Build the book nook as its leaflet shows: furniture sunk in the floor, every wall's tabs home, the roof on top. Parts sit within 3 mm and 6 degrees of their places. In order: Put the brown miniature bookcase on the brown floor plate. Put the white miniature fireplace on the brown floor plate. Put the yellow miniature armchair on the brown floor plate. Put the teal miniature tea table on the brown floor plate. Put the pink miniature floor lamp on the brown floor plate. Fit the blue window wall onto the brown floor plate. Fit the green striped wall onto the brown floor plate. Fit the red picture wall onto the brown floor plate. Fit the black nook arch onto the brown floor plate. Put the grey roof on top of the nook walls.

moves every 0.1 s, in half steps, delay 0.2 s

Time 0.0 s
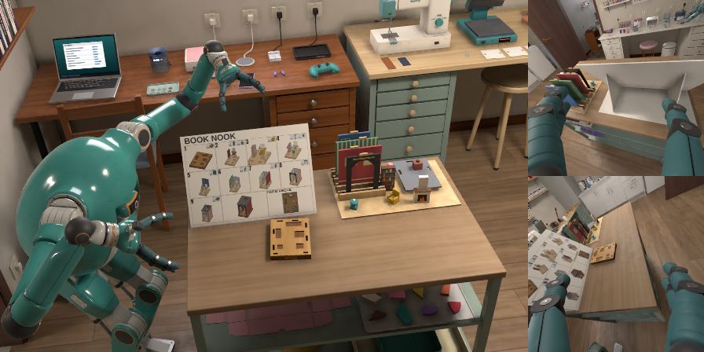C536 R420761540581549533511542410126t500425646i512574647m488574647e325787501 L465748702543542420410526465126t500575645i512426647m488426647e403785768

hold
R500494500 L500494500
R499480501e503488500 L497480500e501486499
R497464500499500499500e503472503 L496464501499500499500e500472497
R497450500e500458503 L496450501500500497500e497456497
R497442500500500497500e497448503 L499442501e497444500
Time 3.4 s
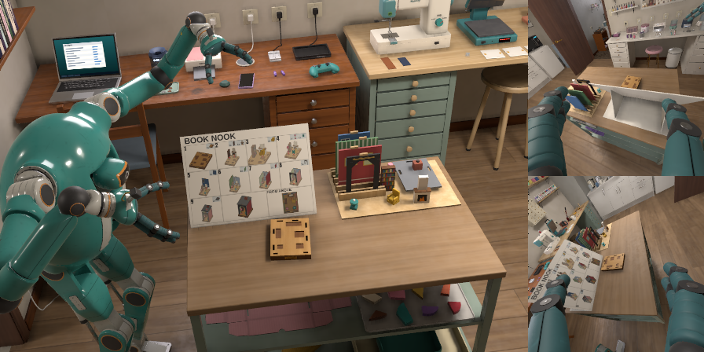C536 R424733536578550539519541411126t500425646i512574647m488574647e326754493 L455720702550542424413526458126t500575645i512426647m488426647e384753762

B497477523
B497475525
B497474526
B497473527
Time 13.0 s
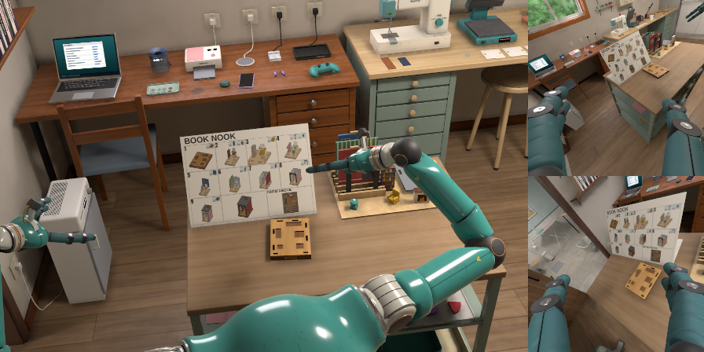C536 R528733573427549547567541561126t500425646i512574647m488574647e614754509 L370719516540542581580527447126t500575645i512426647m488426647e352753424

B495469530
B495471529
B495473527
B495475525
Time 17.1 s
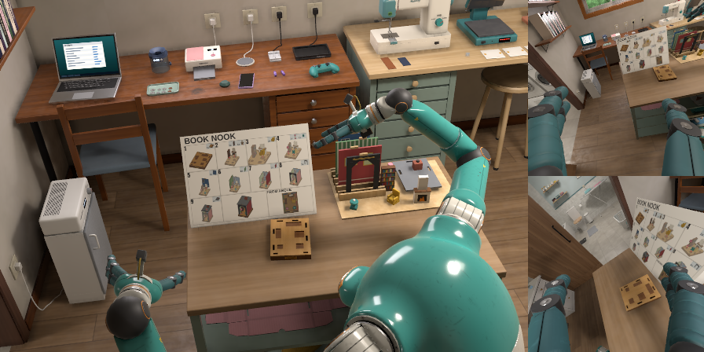C536 R526733606413549500523541588126t500425646i512574647m488574647e632754600 L424719472490542590596527499126t500575645i512426647m488426647e459753386

B497484515
B498489511
B499494506
hold
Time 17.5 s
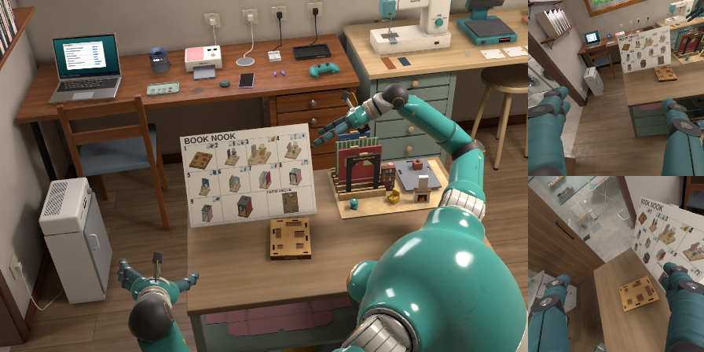C536 R525733609413549495518542589126t500425646i512574647m488574647e631754610 L430719470485542590596527504126t500575645i512426647m488426647e472753386

hold
hold
hold
hold
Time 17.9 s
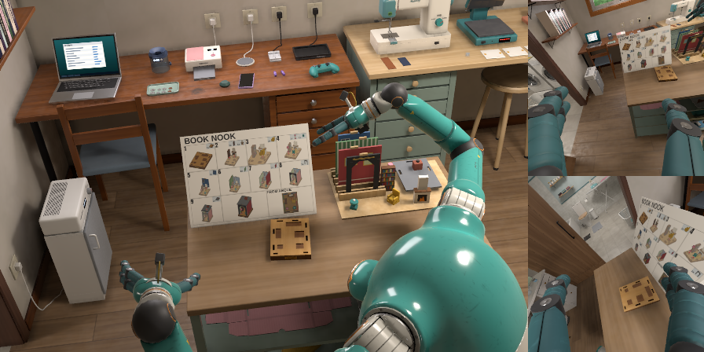C536 R524733609413549494518541589126t500425646i512574647m488574647e631754611 L431720470484542589596526505126t500575645i512426647m488426647e474753386

R506504503500506497500t500507500i500493500m500493500
R514508506500512494500t500512500i500488500m500488500
R524514511499520490500t500511500i500489500m500489500
R532520514498528486500t500509499i500490499m500490499
R536524519496532484500t500507500i500489500m500489500
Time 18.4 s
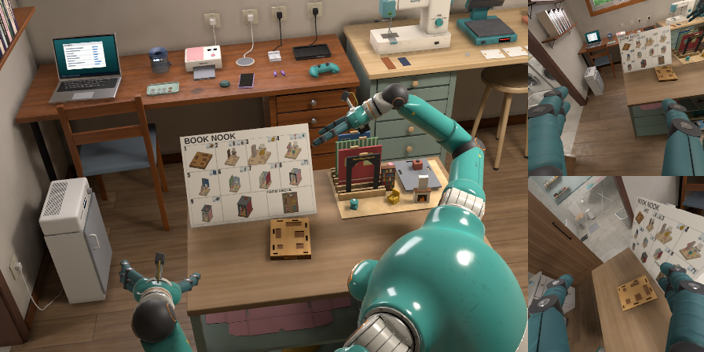C536 R526734610414551498523541588118t500432646i512567647m488567647e632753611 L431719470484542589596526504126t500575645i512426647m488426647e474753386

R536524519496534484500t500506500i500489500m500489500
R536524519494536484500t500506500i500488500m500488500
R537524520494536484500t500507500i500489500m500489500
R537524520494534484500t500507500i500489500m500489500
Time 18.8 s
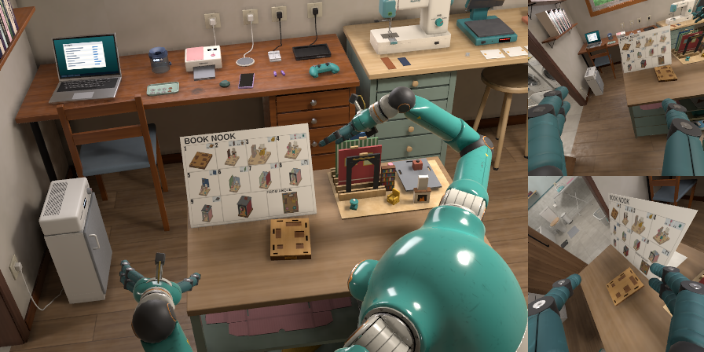C536 R534739614422560516546539580094t500442646i512553647m488553647e637750609 L431719470484542590596526504126t500575645i512426647m488426647e474753386

R537524520492534485500t500508500i500488500m500488500
R537524520492534485500t500509500i500488500m500488500
R537524520489534485500t500509500i500488500m500488500
R536524521488536487500t500509500i500488500m500488500
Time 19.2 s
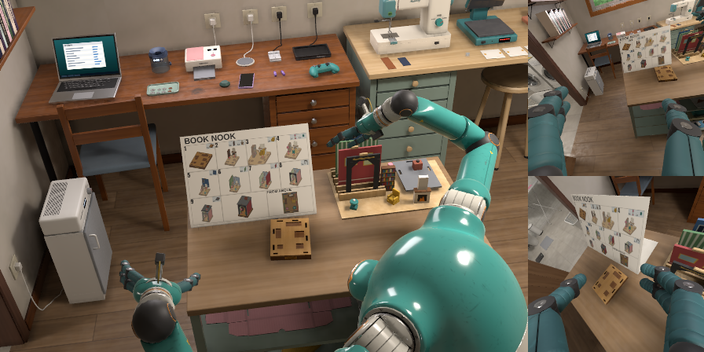C536 R542744619435569531569537562073t500450646i512540647m488540647e640747608 L431719470484542590596526504126t500575645i512426647m488426647e474753386

R536524521488536487500t500509500i500495500m500495500
R536524521489534488500t500512500i500494500m500494500
R536524521488534490500t500512500
R537524523486536491500t500502500i500498500m500498500
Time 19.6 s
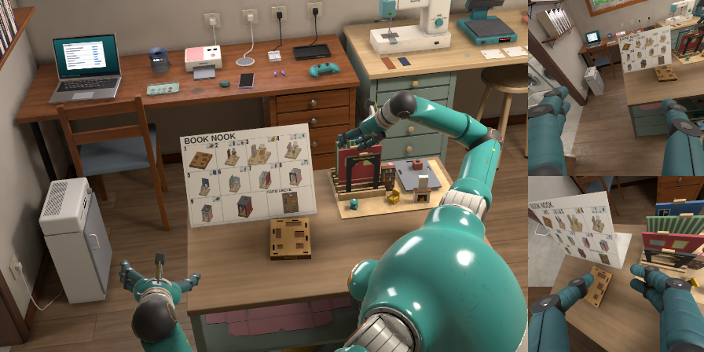C536 R551750624452578540586533539049t500461646i512527647m488527647e642743607 L431719470484542589596526504126t500575645i512426647m488426647e474753386

R537522523486534491500t500508498i500492498m500492498
R536520521485534492500t500505500i500499500m500499500
R536520521485534492500t500509498i500495499m500495499
R537520523485536492500t500516495i500490497m500490497e510480491
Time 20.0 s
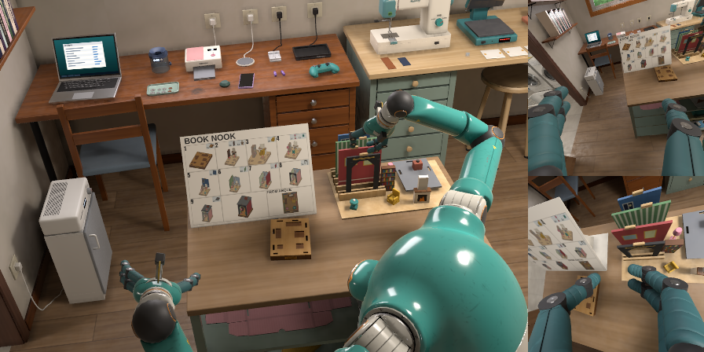C536 R559755629468585543595529512036t500470646i512523647m488523647e643741607 L431719470484542589596526504126t500575645i512426647m488426647e474753386

R537522523485536495500t500500501i500502500m500502500e515478489
R537520523483534496500t500496502i500505501m500505501
R537520523483534496500e509496495
R537520523485534498500e510492493
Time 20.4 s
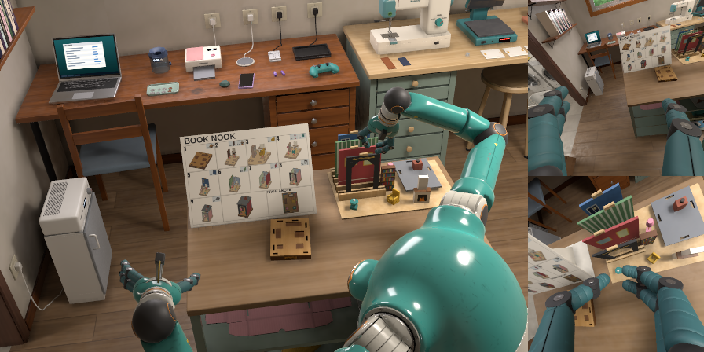C536 R569760634485591538595524480020t500481644i512518645m488518645e645738605 L431720470484542589596526504126t500575645i512426647m488426647e473753386

R539522524484534501500e512496492
R539520524484534501500e512494492
R539524524484536501500e510498493
R537518523484536504500e510500493
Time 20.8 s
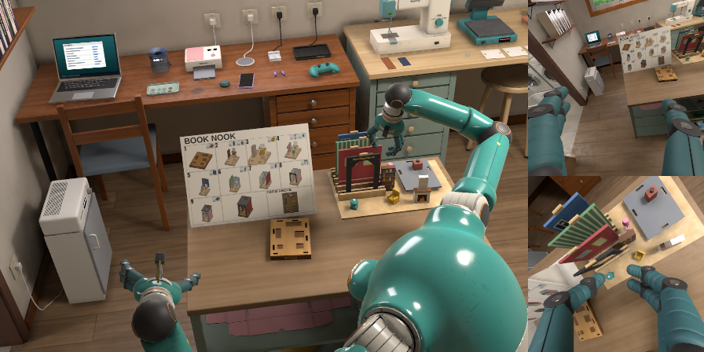C536 R576764638493595530588520457030t500476646i512523646m488523646e647737604 L431719470484542590596527505126t500575645i512426647m488426647e474753386

R537520523483534505500e512496492
R537522523486534505500e510498493
R536520524486534505500
R527522524485534508500
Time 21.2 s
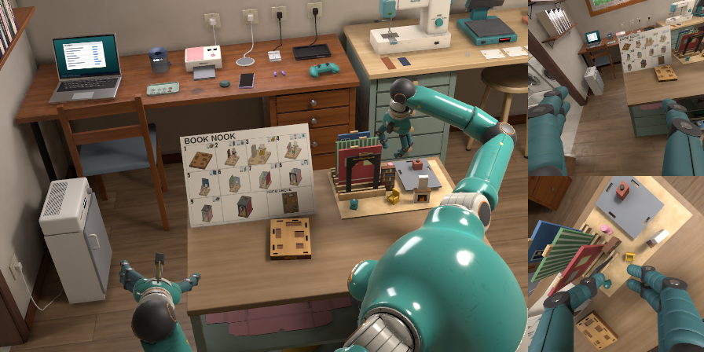C536 R585769643498598519573514433030t500476646i512523646m488523646e649737602 L431720470484542589596526504126t500575645i512426647m488426647e474753386

R513524523485534508500
R502526523488534508500
R495524524488534508500
R492526524488534511500
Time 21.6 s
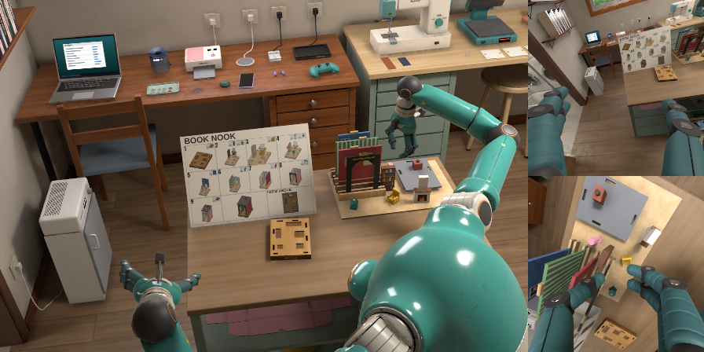C536 R590774648496600509553509415030t500476646i512523646m488523646e650738602 L431719470484542589596526504126t500575645i512426647m488426647e474753386

R491526522490534512500
R492526521490534512500
R493526522490532512500
R493528520492528512500
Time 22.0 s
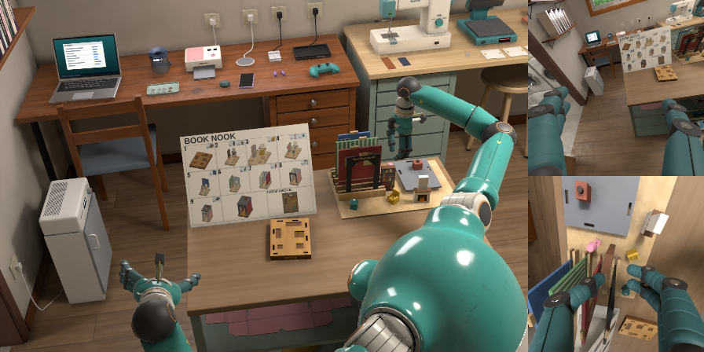C536 R589780653490600502529504404030t500476646i512523646m488523646e649737603 L431719470484542589596526505126t500575645i512426647m488426647e474753386

R492530515495522510500
R494526508497512506500
R494518503500506503500
hold
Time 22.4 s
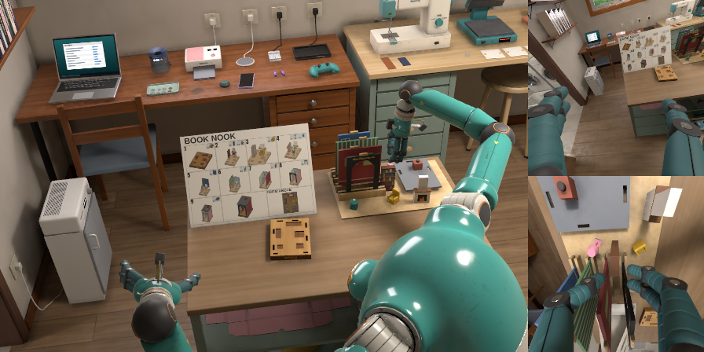C536 R587786656482598498508500400030t500476646i512523646m488523646e648738603 L431719470484542589596526505126t500575645i512426647m488426647e474753386

R500504500500500500500
R500500500
hold
hold
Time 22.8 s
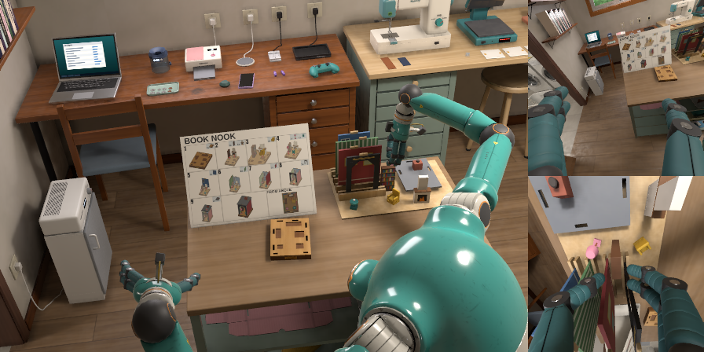C536 R586788657481598498505499400030t500476646i512523646m488523646e648739603 L431719470484542589596526505126t500575645i512426647m488426647e474753386

hold
R503498500500500503500
R508496500500500508500
R514496501499500517500
R518496499498502521500
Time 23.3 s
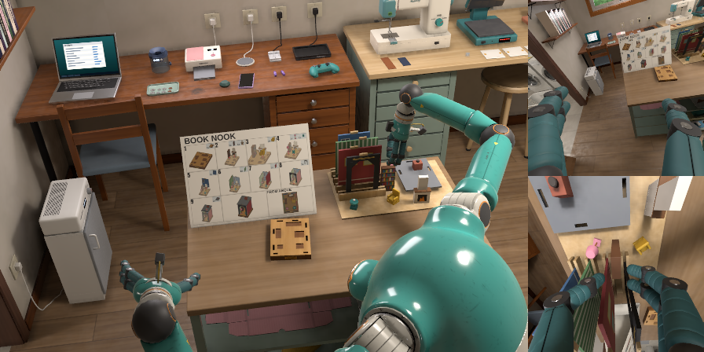C536 R587788657480598498505499400030t500476646i512523646m488523646e648739603 L431719470484542589596526505126t500575645i512426647m488426647e474753386

R516502499498502518500
R508506500499502514500
R500510500500500508500
R497512500
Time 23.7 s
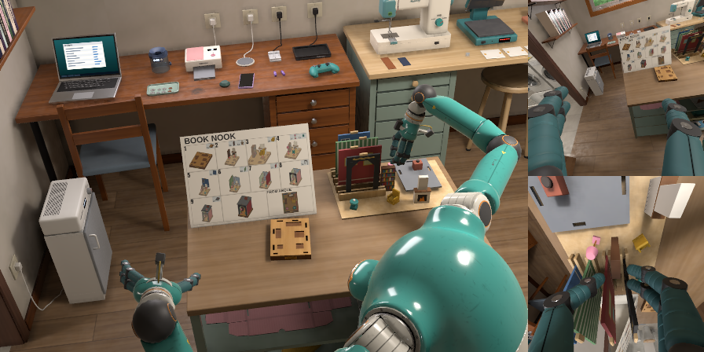C536 R590788657466594497504499400030t500476646i512523646m488523646e653747600 L431719470484542590596527504126t500575645i512426647m488426647e474753386

hold
hold
R500500500
hold
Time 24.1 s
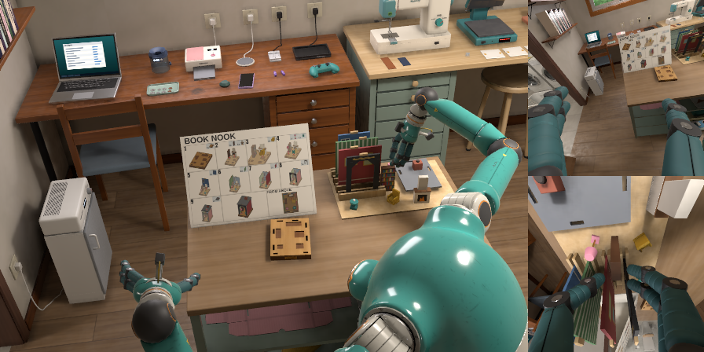C536 R589789657464593497505499400030t500476646i512523646m488523646e654750600 L431719470484542589596526504126t500575645i512426647m488426647e474753386

hold
R497508500500500503500
R492516500
R489526500501502501500
R489530500
R489530500
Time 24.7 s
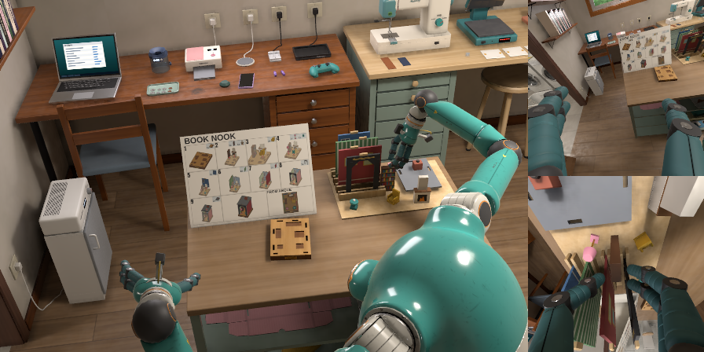C536 R588792657463593498504499400030t500476646i512523646m488523646e654751600 L431719470484542589596526505126t500575645i512426647m488426647e474753386

R489526500
R492520500
R494514500
hold
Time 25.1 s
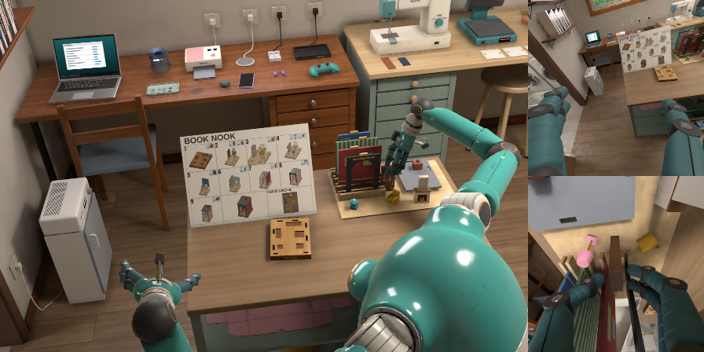C536 R586798656463593498504499400030t500476646i512523646m488523646e653753600 L431719470484542589596526505126t500575645i512426647m488426647e474753386

hold
R500500500
Rt500505500i500495500m500495500
hold
Rt500505500
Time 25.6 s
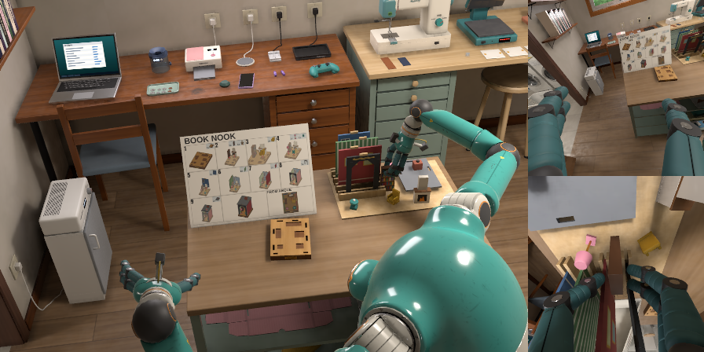C536 R585799656463593498504500400030t500476646i512523646m488523646e653753600 L431719470484542589596526505126t500575645i512426647m488426647e474753386

Rt500505500i500495500m500495500
Rt500505500i500495500m500495500
Rt500505500
Rt500503500i500495500m500495500
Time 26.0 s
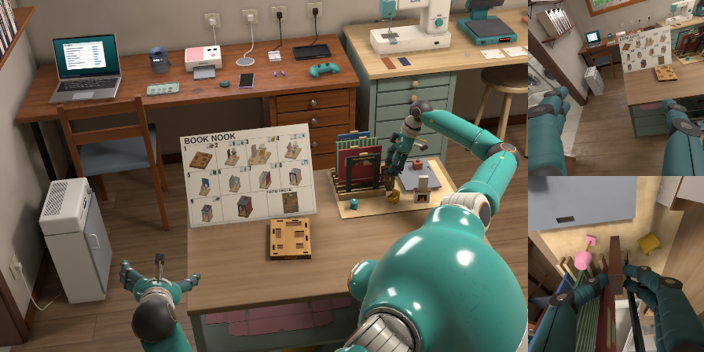C536 R585799656463593498504500400018t500482646i512517646m488517646e653753600 L431719470484542589596526505126t500575645i512426647m488426647e474753386

Rt500504498i500498499m500498499
Rt500510495i500493497m500493497
Rt500516492i500489495m500489495
Rt500516493i500488495m500488495
hold
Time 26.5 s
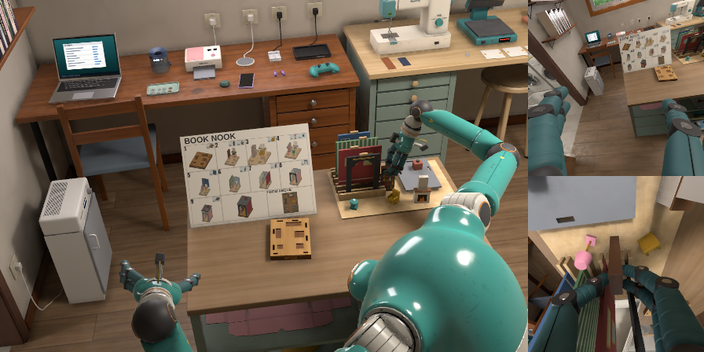C536 R585799656463593498504500400013t500485645i512515647m488515647e653753600 L431719470484542589596526505126t500575645i512426647m488426647e474753386

hold
hold
Re494518503
Re492538500
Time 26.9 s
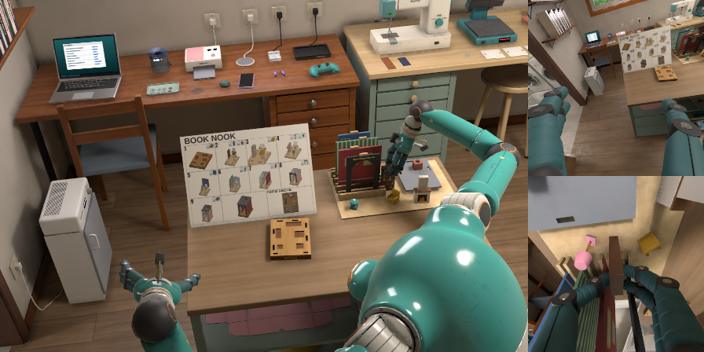C536 R585799656463593498504500400012t500486645i512515646m488515646e653753600 L431719470484542589596526504126t500575645i512426647m488426647e474753386

R500498500
R500492500
R501484499
R503464497500498500500
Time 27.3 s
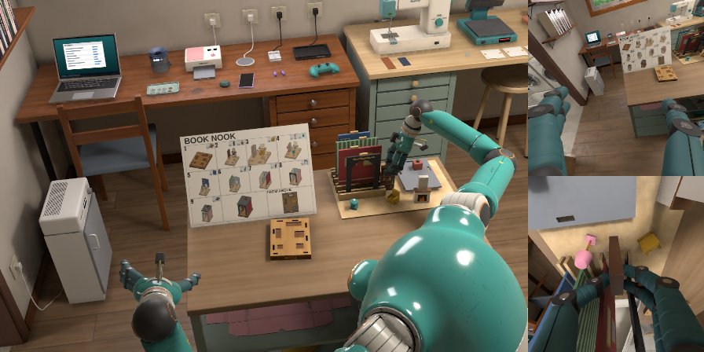C536 R585798656462593498504500400012t500486645i512515646m488515646e652758600 L431719470484542589596527504126t500575645i512426647m488426647e474753386

R509446495500494500500
R523434487500488500500
R532430479501480499500
R526434466501474499500
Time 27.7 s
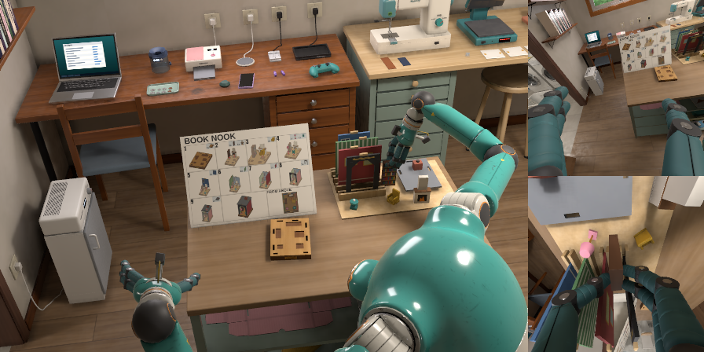C536 R586790656463593497507500400012t500486645i512515646m488515646e652755600 L431719470484542589596526505126t500575645i512426647m488426647e474753386

R508446455501470499500
R476466444503466497500e491506505
R448484434504464499500e487504509
R432494426503464500500e485494511
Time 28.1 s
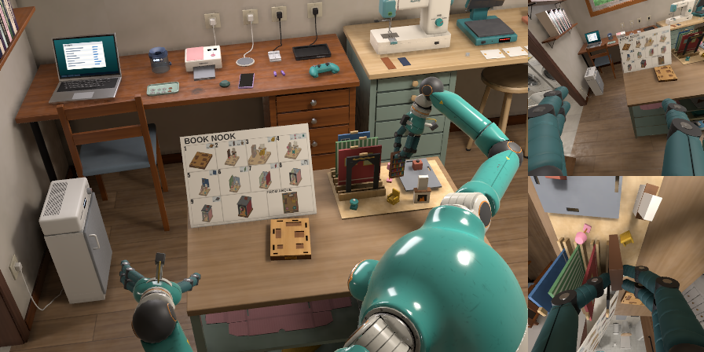C536 R590777648464593492526501403012t500486645i512515646m488515646e654751599 L431719470484542590596527504126t500575645i512426647m488426647e474753386

R428496425503464500500e484484512
R427494426501464501500e475478517
R427500429501464501500e471474519
R419502436501464501500e461462522
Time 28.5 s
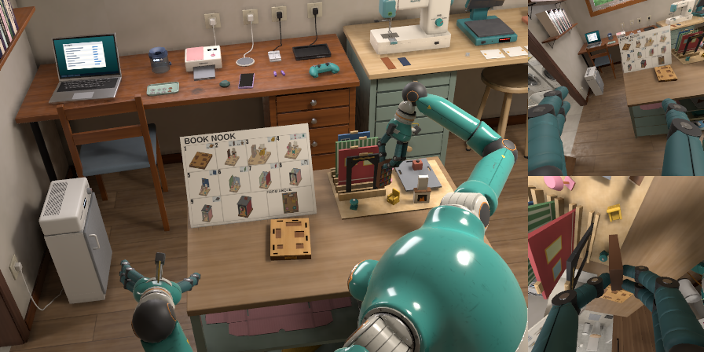C536 R576775632468594485551504414012t500486645i512515646m488515646e651750601 L431719470484542589596527505126t500575645i512426647m488426647e474753386

R422502447501466501500
R434506466501474501500
R446504482503482503500
R454506488500484503500
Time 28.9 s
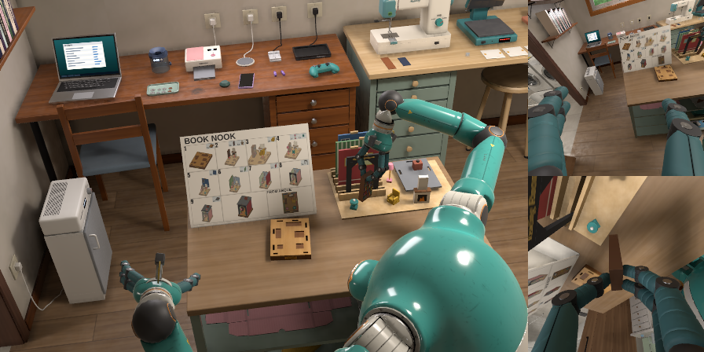C536 R560776619473594479571505430012t500486645i512515646m488515646e644742606 L431720470484542589596526505126t500575645i512426647m488426647e474753386

R455506492500486503500e464484517
R451508494501484501500e449540528 Le500498500
R440510490501482501500e433574534
R434510487503480503500
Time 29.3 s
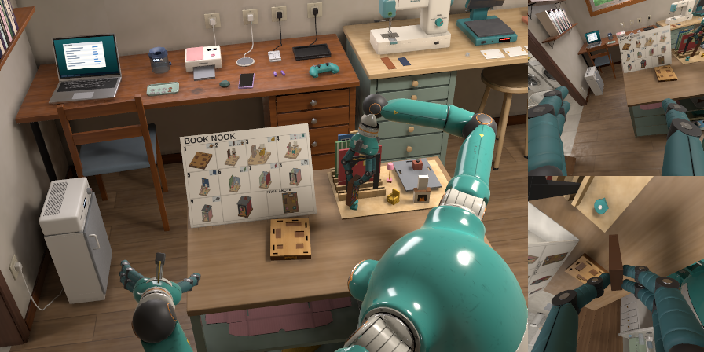C536 R549777616475594476579506439012t500486645i512515646m488515646e636733609 L431719470484542589596527505126t500575645i512426647m488426647e474753386

R423512484503476503500
R409512480503470503500
R396516478503466503500
R395516480503466503500
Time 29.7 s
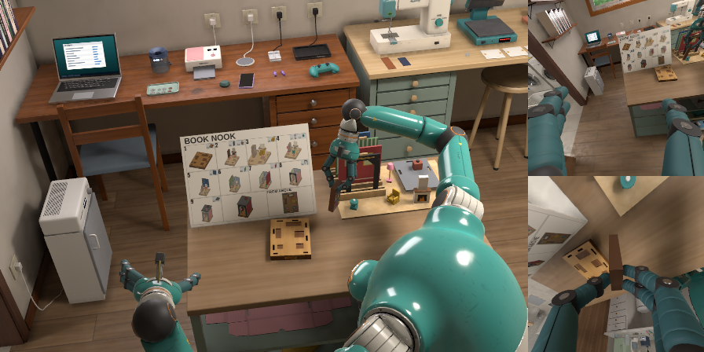C536 R534780613478594473589508454012t500486645i512515646m488515646e620746615 L431719470484542589596527505126t500575645i512426647m488426647e473753386

R396516478503468503500
R398516477503468503500e390498487
R402516479504468504500e396490481
R407516482504470504500t500514494i500488495m500488495e403494475
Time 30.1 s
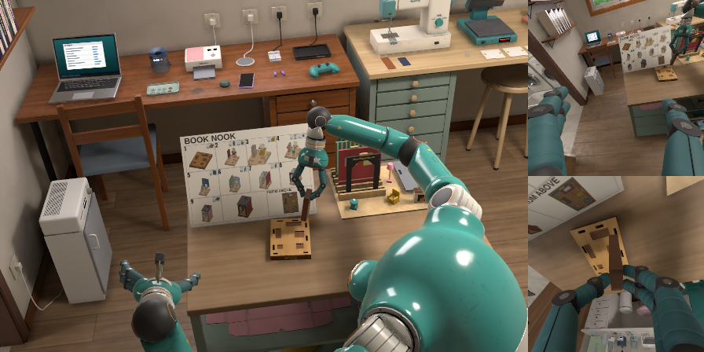C536 R511783608484594470597510478012t500486645i512515646m488515646e594754616 L431719470484542589596526505126t500575645i512426647m488426647e473753386

R427528485503476503500
R454530491501486501500
R479530498500494503500
R494524500
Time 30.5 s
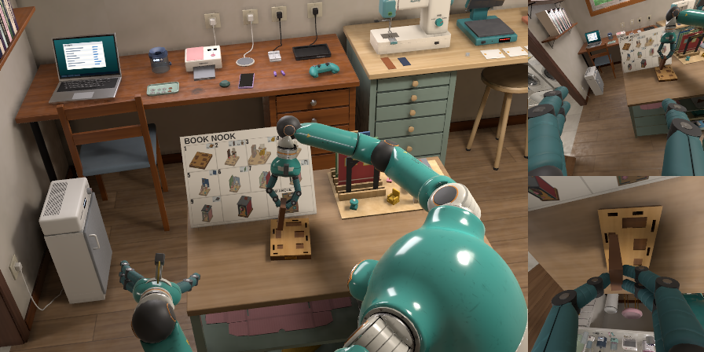C536 R494788604489594469599511499012t500486645i512514646m488514646e573753611 L430720470484542589596526505126t500575645i512426647m488426647e474753386

R500514500
hold
hold
hold
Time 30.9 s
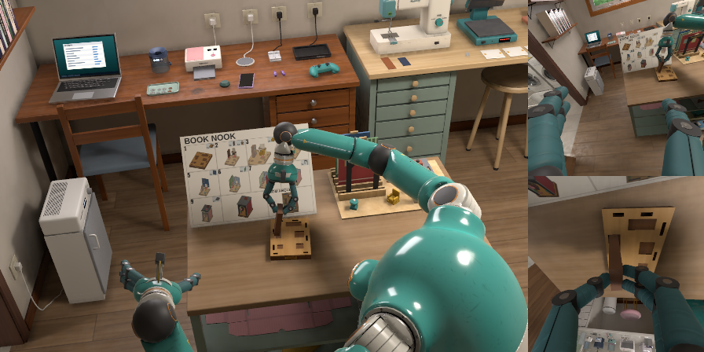C536 R492792604489594468599512500012t500486645i512514646m488514646e571755610 L431719470484542589596527505126t500575645i512426647m488426647e474753386

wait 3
R504502499501500499500
R506504497
R504506496
R501506499499500499500
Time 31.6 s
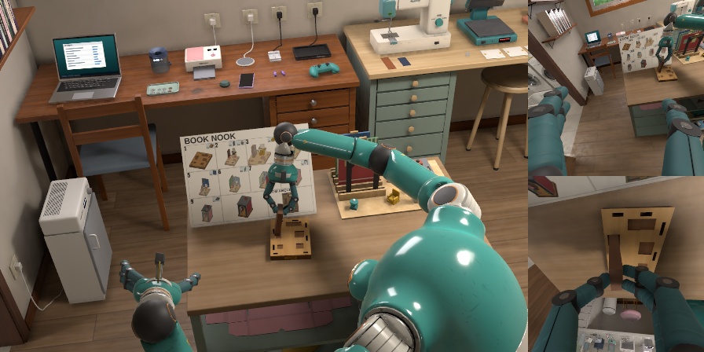C536 R493792604489594469599512500012t500486645i512514646m488514646e571755610 L431719470484542589596526505126t500575645i512426647m488426647e474753386

R500504500
R499502499499500496500
R493502501495500488500
R484502504494500481500
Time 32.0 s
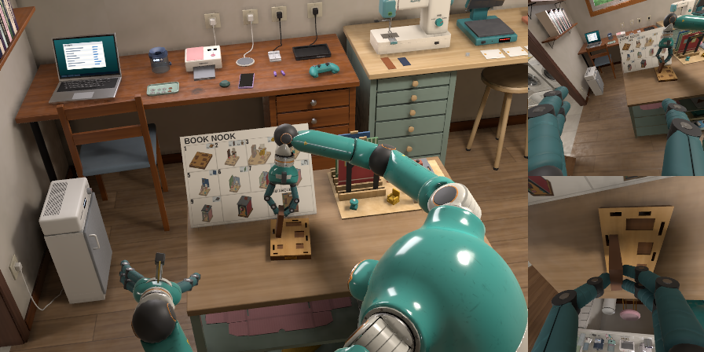C536 R493793603490594468599511500012t500486645i512514646m488514646e571756610 L431719470484542589596526504126t500575645i512426647m488426647e474753386

R480504505494500481500
R484504506494500484500
R491504505496500490500e470480485
Re489484497
